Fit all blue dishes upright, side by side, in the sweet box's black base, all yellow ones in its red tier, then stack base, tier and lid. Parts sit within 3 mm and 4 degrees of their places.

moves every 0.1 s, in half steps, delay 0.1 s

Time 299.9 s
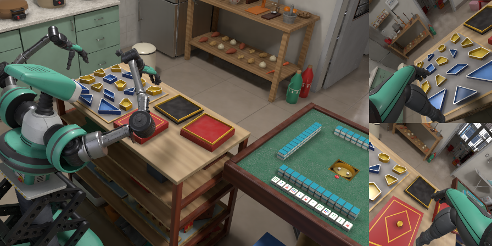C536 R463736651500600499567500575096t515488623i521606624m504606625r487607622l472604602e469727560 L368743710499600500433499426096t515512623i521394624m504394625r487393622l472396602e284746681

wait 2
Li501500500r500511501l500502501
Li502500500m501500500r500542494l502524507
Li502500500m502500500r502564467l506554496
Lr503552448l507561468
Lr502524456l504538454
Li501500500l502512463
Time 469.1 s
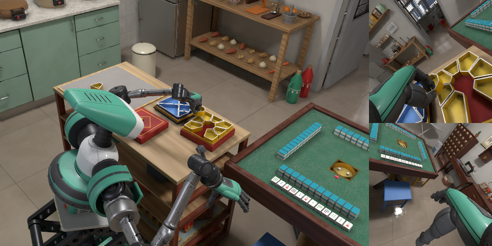C536 R546736466500600500599500511096t515488623i521606624m504606625r487607622l472604602e483749420 L530770649512598515438519424000t515462624i523449625m506448625r490458556l478458551e433756654

L546528442502502498500e549508470
L524526470
hold
L500502500
hold
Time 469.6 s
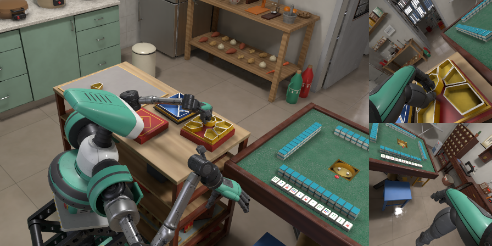C536 R546736466500600500599500511096t515488623i521606624m504606625r487607622l472604602e483749420 L541774636513598515437520425000t515462624i523449625m506448625r490458556l478458551e445757648

hold
L498504502503496495500
L497508505506492492500
L497512505506494492500
L498512502
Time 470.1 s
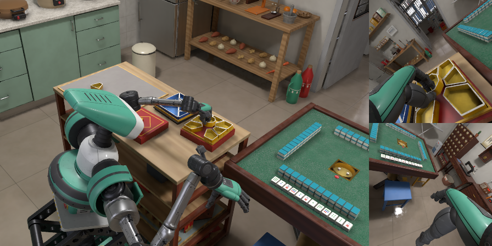C536 R546736466500600500599500511096t515488623i521606624m504606625r487607622l472604602e483749420 L541776637515597518439523424000t515462624i523449625m506448625r490458556l478458551e445758648

L500516500
L500518500
L502516502
L502514502500498500500
L502516500
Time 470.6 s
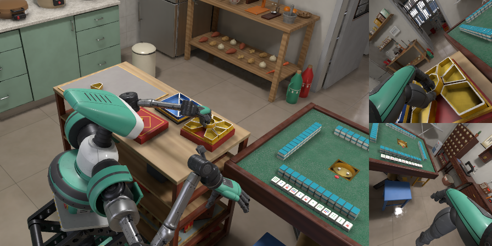C536 R546736466500600500599500511096t515488623i521606624m504606625r487607622l472604602e483749420 L541780637517597519441526424000t515462624i523449625m506448625r490458556l478458551e444760648

L500520498
L500520500
L500518500
L500510500
L498504500
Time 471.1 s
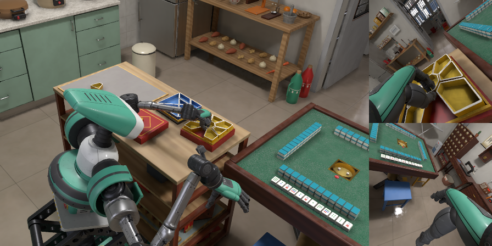C536 R546736466500600500599500511096t515488623i521606624m504606625r487607622l472604602e483749420 L541785637517597519441525423000t515462624i523449625m506448625r490458556l478458551e444762648

hold
hold
L500500500t500490497i499505498m500506497
Lt500497499i500502499m500502499
Lt500501500i500499500m500499500
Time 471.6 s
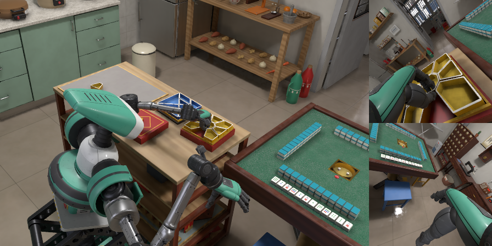C536 R546736466500600500599500511096t515488623i521606624m504606625r487607622l472604602e483749420 L541785637517597519441525423000t515462624i523449625m506448625r490458556l478458551e443762648

Lt500501500i500498500m500498500
Lt500502500i500498500m500498500
Lt500502500i500497500m500498500
Lt500505500i500493500m500494500r500501501l500501501
Lm500493500r500501504l501502503
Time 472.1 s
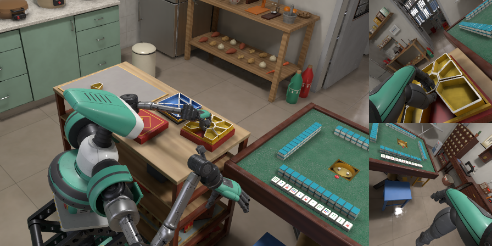C536 R546736466500600500599500511096t515488623i521606624m504606625r487607622l472604602e483749420 L541785637517597519441525423003t515465624i524446625m506446625r490458556l478458551e443762648

Lt500502500i500495500l501502505
Lr500501507l500501504
L498494500
L495474503r500501505l500500502
L485452507e494476508
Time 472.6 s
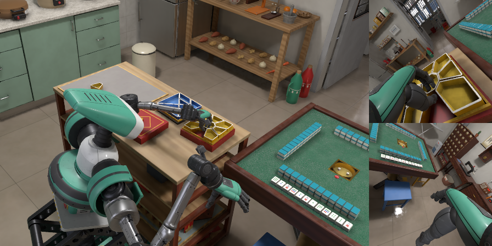C536 R546736466500600500599500511096t515488623i521606624m504606625r487607622l472604602e483749420 L541785637517597519441525423014t515468624i523440625m506439625r490460564l478461556e443762648

L458452524l500500502e468476522
L430466543498500502500l500500502e436486535
L409484558498498502500e413496541
L401496560e398498540
L401502560e389498534
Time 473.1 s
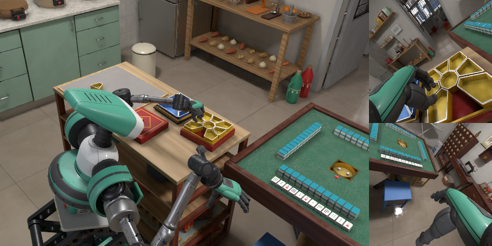C536 R546736466500600500599500511096t515488623i521606624m504606625r487607622l472604602e483749420 L528776645516597519441525423013t515468624i523439625m506439625r490460566l478461559e432758654

L401502560498498502500e385494525
L399500562
L399504562497498503500
L399502560
L401502560
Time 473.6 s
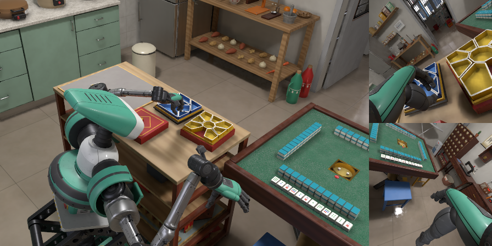C536 R546736466500600500599500511096t515488623i521606624m504606625r487607622l472604602e484749420 L502777660515597519442524422013t515468624i523439625m506439625r490460566l478461559e401756660

L401502560
L401502562498498502500
L399502562
L399502560e398472441
L399502560498498500500
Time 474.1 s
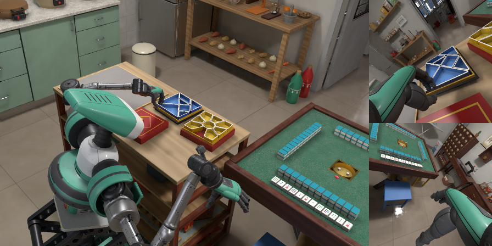C536 R546736466500600500599500511096t515488623i521606624m504606625r487607622l472604602e483749420 L476778676514597518443522421013t515468624i523439625m506439625r490460566l478461559e370748651

L401502560498498500500
L401502560
L401502560498498502500
L399502560e452494443
L399502560e460502450
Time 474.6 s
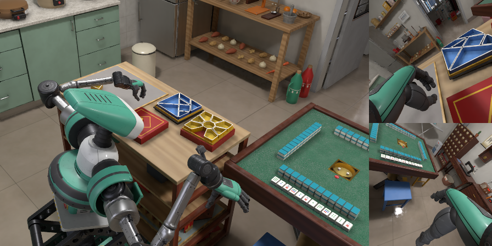C536 R546736466500600500599500511096t515488623i521606624m504606625r487607622l472604602e483749420 L451778691513598517443521420013t515468624i523439625m506439625r490460566l478461559e350743634

L399502560498498500500e467504456
L401502560e475502465
L401504560e481506470
L401504560500498502500e487510478
L401504560498498502500e491514488
